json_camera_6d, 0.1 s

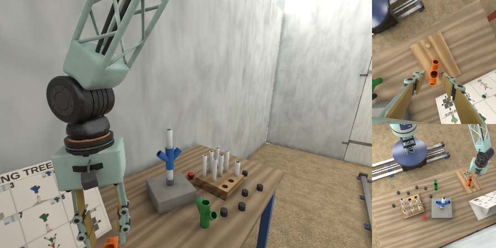R -197 275 424, 1 96 27, -97 7 -23, 60. Camera 534, 1 -96 -27
{"arm": {"position": [-0.197, 0.275, 0.424], "rotation": [0.237, 0.263, -0.935, -0.971, 0.070, -0.227], "gripper": 0.060}}

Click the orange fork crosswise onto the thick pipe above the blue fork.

{"arm": {"position": [-0.197, 0.279, 0.425], "rotation": [0.240, 0.263, -0.935, -0.971, 0.063, -0.231], "gripper": 0.060}}
